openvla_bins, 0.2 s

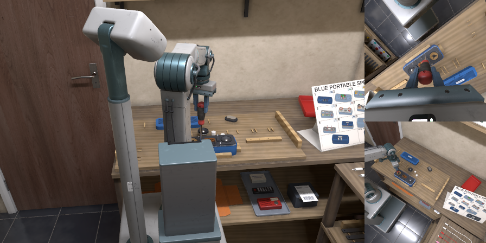R 77 -52 1232, 3 86 51, -90 -20 39, 31. Base. Camera 820, -2 -87 -49

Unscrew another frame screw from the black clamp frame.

129 128 128 125 49 84 0 128 128 128
